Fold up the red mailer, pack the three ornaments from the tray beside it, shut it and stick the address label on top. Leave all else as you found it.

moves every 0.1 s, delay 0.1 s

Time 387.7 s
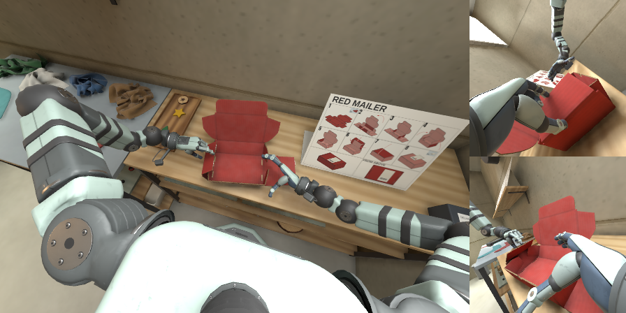C561 R524643309406533496490481598081t512469590i518609591m503609591r490610588e613592250 L469646331560580493420560508037t513495604i512427605m505463562r492466555e403565315 E517562

R503511531502499500500
R503511527502499500500
R503511520 Li501500500
R502511511501500500500 Li501500501
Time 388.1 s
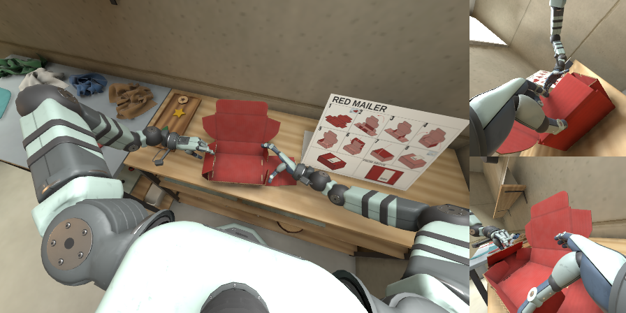C561 R526648323406533495488478597081t512470590i518609591m503609591r490610588e607596258 L469646331560580493421560508037t513495604i512427605m505463562r492466555e403565314 E517562

R501513502502500500500
R500513495503500500500
R500510491503501500500
R499504489
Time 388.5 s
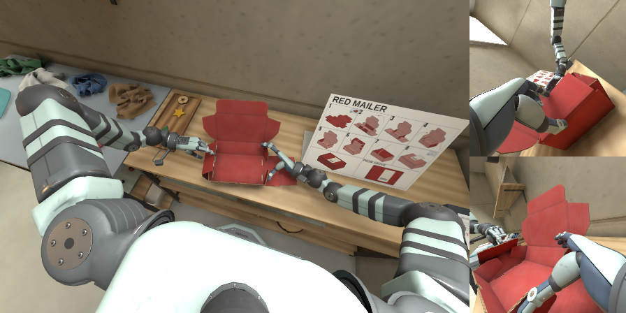C561 R526653325406533496487476596081t512469590i518609591m503609591r490610588e604600260 L469646331560580493421560508037t513495604i513426606m505463562r492466555e403565314 E517562

R499502487
R499502486r498499502
R500503487
R499504487 Li500500499
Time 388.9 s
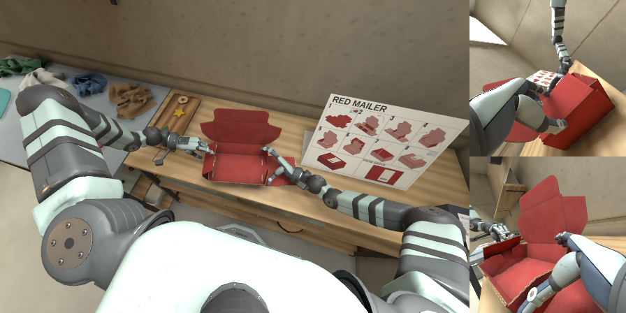C561 R526654321406533497488474596081t512469590i518609591m503609591r491611587e605601258 L469646331560580493421560508037t513495604i513426606m505463562r492466555e403565314 E517562

R500504489r497498502e501504494
Re501504495
Rr496498502
Rr496497501
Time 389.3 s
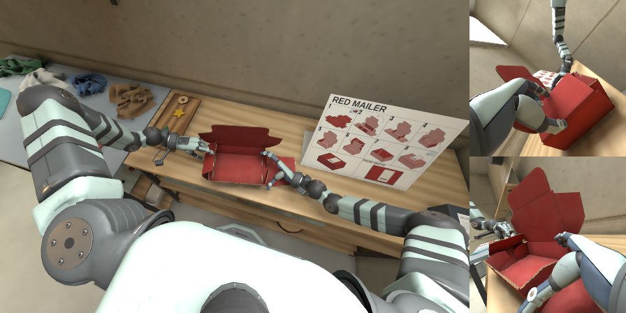C561 R526655317406534497488474596081t512469590i518609591m503609591r491611588e606602256 L469646331560580493421560508037t513495604i513427605m505463562r492466555e403565315 E518562

hold
R498500499499503501500
R495500499499508501500r496498502 Li500499501
R494501499499509500500
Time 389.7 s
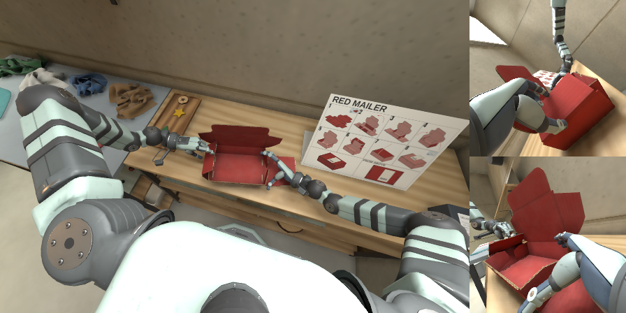C561 R525655317406533499489473596081t512469590i518609591m503609591r490610588e606602256 L469646331560580493421560508037t513495604i513427605m505463562r492466555e403565315 E518562

Rr496498502
Rt499500500
R500501499
hold
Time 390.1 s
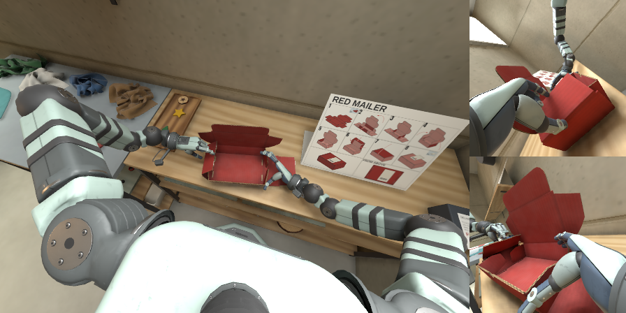C561 R524655318406533506497473596081t512469590i518609591m503609591r490610588e606603255 L469646331560580493421560508037t513495604i513426606m505463562r492466555e403565315 E517562

Rt487507505
Rt486510506
Rt489508504 Li500500499
Rt499498499r495498502
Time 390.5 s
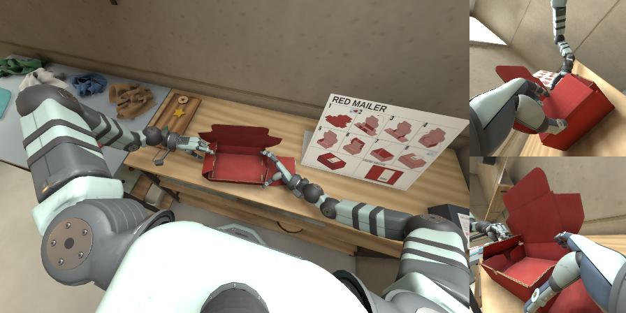C561 R524655318406533506497473596081t502478597i518609591m503609591r490610588e606603255 L469646331560580493421560508037t513495604i513426606m505463562r492466555e403565315 E517562

Rt506495498r495499501
Rt506497499r494500500
hold
Rt490506501r497497502
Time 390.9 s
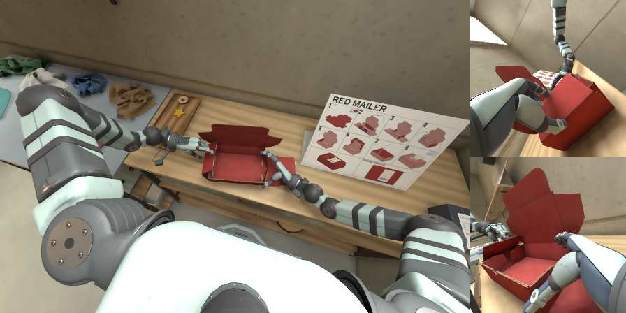C561 R524655318406533506497473596081t505475595i518609591m503609591r488611588e606603255 L469646331560580493421560508037t513495604i513426605m505463562r492466555e403565315 E517562

Li500500501
Rt491506502
Rt500502501r497498501
Rt504499500r496499501
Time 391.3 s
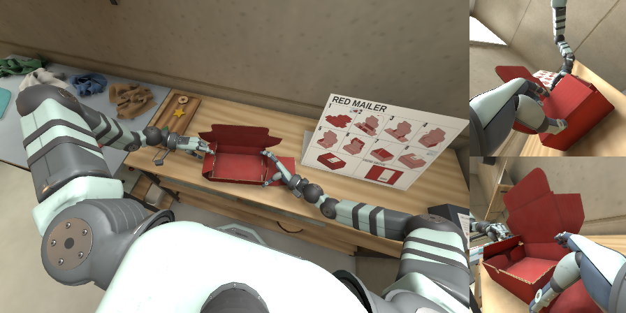C561 R524655318406533506497473596081t497482598i518609591m503609591r489610588e606603255 L469646331560580493421560508037t513495604i512426606m505463562r492466555e403565315 E517562

Rt505496499r495500500
Rr496501500
Rt502501501 Li500500499
hold
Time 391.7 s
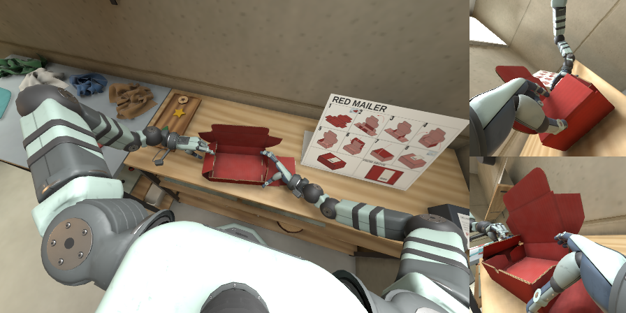C561 R524655318406533506497473596081t501479597i518609591m503609591r489612587e606603255 L469646331560580493421560509037t513495604i513426606m505463562r492466555e403565315 E518562

hold
hold
L507503499500499499500
L513506499500499497500
L516509499500499497500
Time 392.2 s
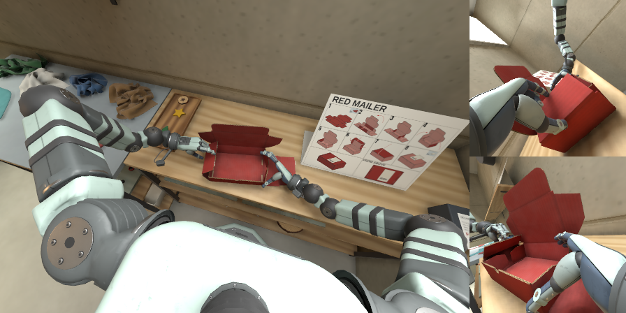C561 R524655318406533506497473596081t502479597i518609591m503609591r489613587e606603255 L471647331561579493421561508037t513495604i513426605m505463562r492466555e404566315 E518562

L515510499500500496500i500500501
L512513498500500496500i500501501
L508515498500500496500
L501513499499499496500t499499500
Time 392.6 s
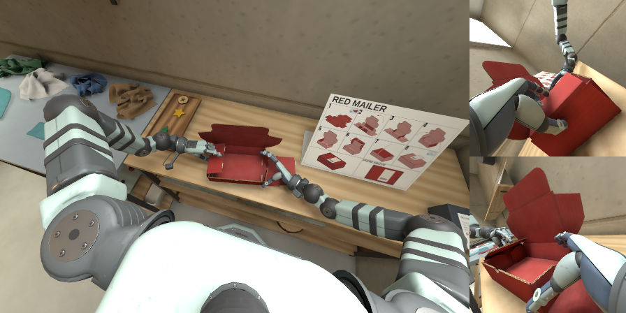C561 R524655318406533506497473596081t502479597i518609591m503609591r489613587e606603255 L477652331565576493425565508039t513496604i512425605m505463562r492466555e407574317 E517562

L494510500500500497500t500496500i501504500
L494506499500500498500t500492500i500508500m500500498r500500498
Lm500500497
L500501499t500493500i500508500r500500497
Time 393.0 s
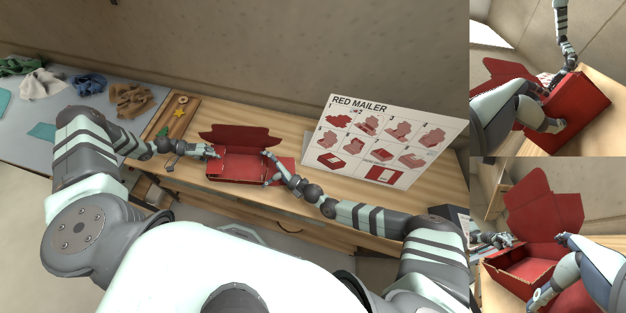C561 R524655318406533506497473596081t502479597i518609591m503609591r489613587e606603255 L475655331568573493427568507035t513493604i513427605m505463561r492466554e407581316 E517562

Lt501492500m500500497
Lr500500498
Lt500495500i500502500m500500497r500500498
Lt500497500i501500500r500499498
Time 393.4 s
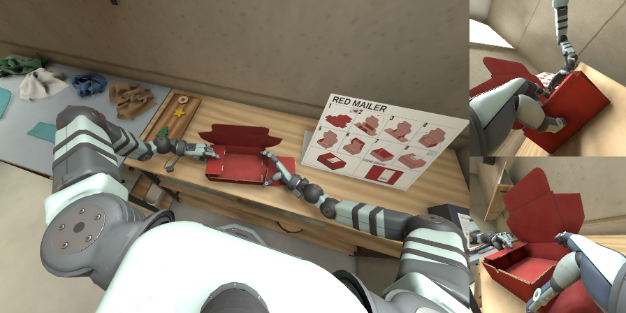C561 R524655318406533506497473596081t502479597i518609591m503609591r489613587e606603255 L475655331568573493427568507032t513491604i512430605m505463558r492466552e407581316 E518562

Lt500499500r500499499
Lm500500501r500500501
Lt500499500i500501500m500500502
Lr500500502
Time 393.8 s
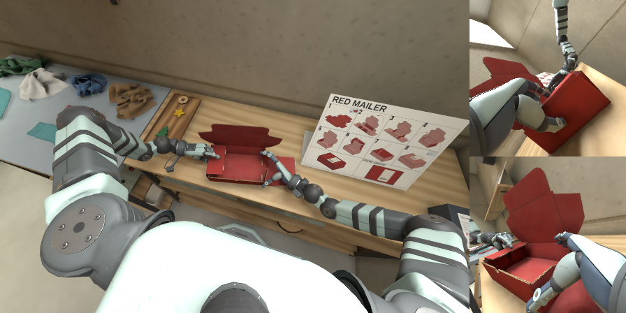C561 R524655318406533506497473596081t502479597i518609591m503609591r489613587e606603255 L475655331568573493427568507033t513491604i513428605m505463557r492466551e407581316 E517562

Lt500499500i499500500m500500502r500500502
Lt501500500
L501499499500500502500t500493500i500507500
L502498500501500505500i501508500
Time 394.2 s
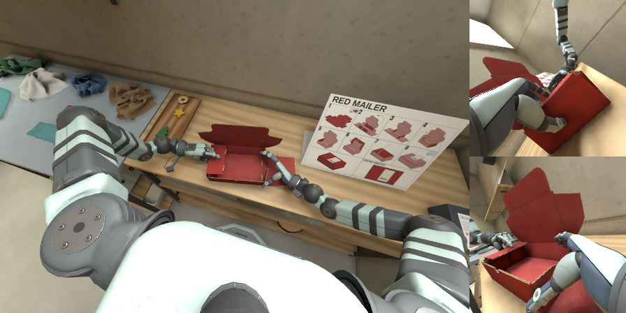C561 R524655318406533506497473596081t502479597i518609591m503609591r489613587e606603255 L475655331568573493427568507034t513491604i512427605m505463559r492466553e407581316 E517562

L502498500501501507500i501509500
L502498500501501509500t501492500
L502499499501500510500t500491499
L502499499501500510500i500506500
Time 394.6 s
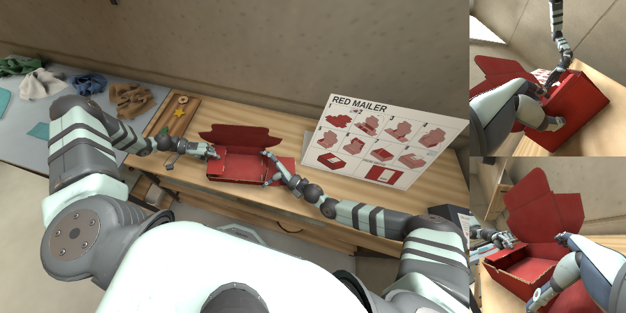C561 R524655318406533506497473596081t502479597i518609591m503609591r489613587e606603255 L476655331559580493420560508029t513489605i513432605m505463559r492466553e408575318 E518562

L503498499501500509500t500492499
L503498499501500509500t500492499i500507499
L504498499501500509500t501492499i501507499
L505499499501500509500t501491499i501507499
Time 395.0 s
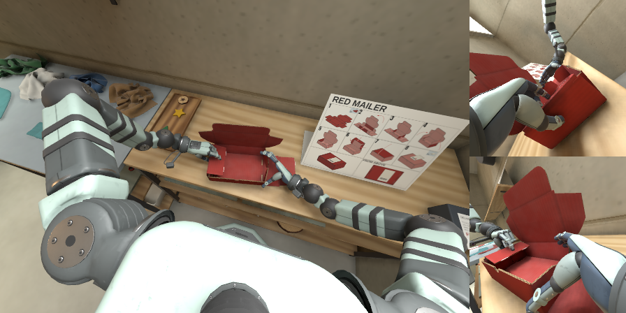C561 R524655318406533506497473596081t502479597i518609591m503609591r489613587e606603255 L476655331548587495413549509026t512487604i512434605m505463559r492466553e412566320 E518562

L504500499501500508500
L502502499501500507500
L501502499500500506500
L500502499500500506500
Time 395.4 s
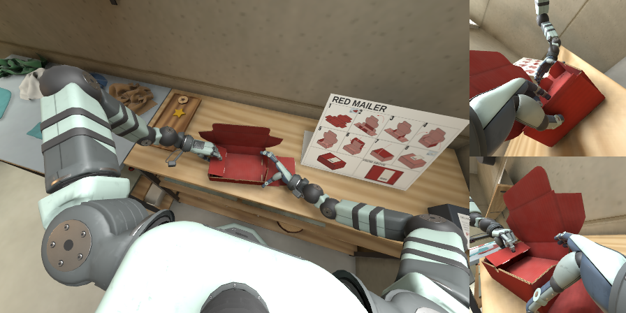C561 R524655318406533506497473596081t502479597i518609591m503609591r489613587e606603255 L477656331538592496408538509023t513485604i513436605m505463559r492466553e416560322 E517562

L499502499501500505500t500491499i500506500
L498502499501500505500
L498502499500500504500i500506499
L499501499500500503500t500492499i500507499
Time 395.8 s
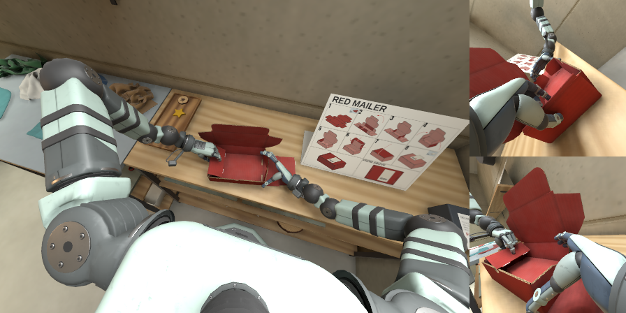C561 R524655318406533506497473596081t502479597i518609591m503609591r489613587e606603255 L476657331531595497406531510019t513482604i513438605m505463559r492466553e418557322 E517562

L499501500500500503500i501506499
L499500499501500503500t501492499
L498500499i501506499
L498501499
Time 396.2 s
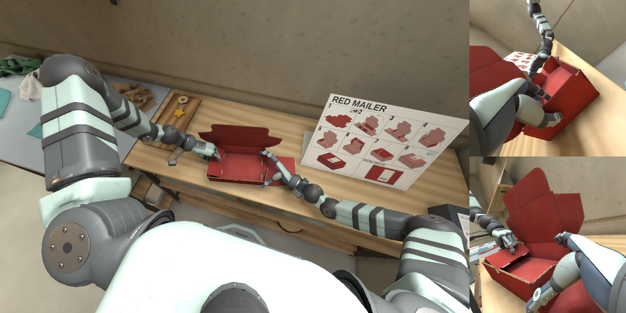C561 R524655318406533506497473596081t502479597i518609591m503609591r489613587e606603255 L475657331528596497404528510017t513481604i513439605m505463559r492466553e420555323 E518562

Li500507499
hold
hold
L499498500500500502500
L499496500500500504500
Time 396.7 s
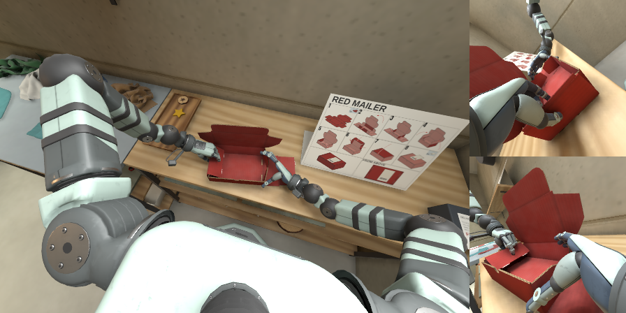C561 R524655318406533506497473596081t502480597i518609591m503609591r488613587e606603255 L475657331527596497404527510017t513480604i512439605m505463559r492466553e420555323 E517562

Le501494499
Lt500493499i501507499
hold
L500499499
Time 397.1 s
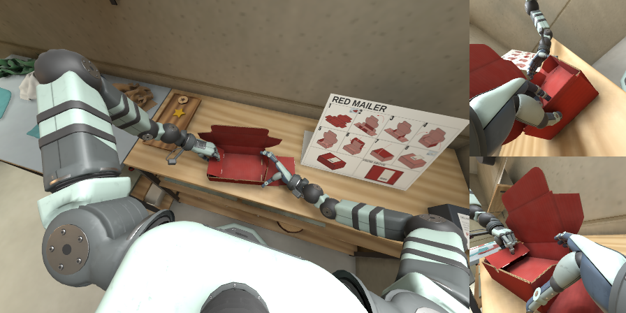C561 R524655318406533506497473596081t502480597i518609591m503609591r488613587e606603255 L475656331524597497403524510015t513479604i512440605m505463559r492466553e420553322 E517562

hold
R500499499500500500500 Li501508499
hold
hold
